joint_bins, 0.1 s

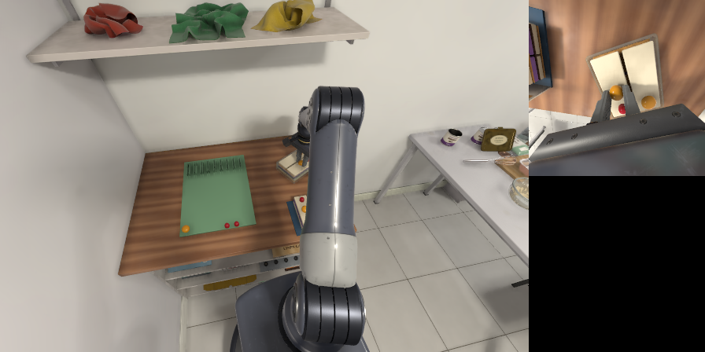R joints 20 59 62 0 59 -134, 597 -194 67, 1 0 -100, 91 41 1, 23. Torso joints 510. Base. Head -16 50. Camera 16 132 741, 62 -17 -77, -27 -96 0

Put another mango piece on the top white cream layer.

128 129 128 128 127 128 89 128 128 128 128 128 128
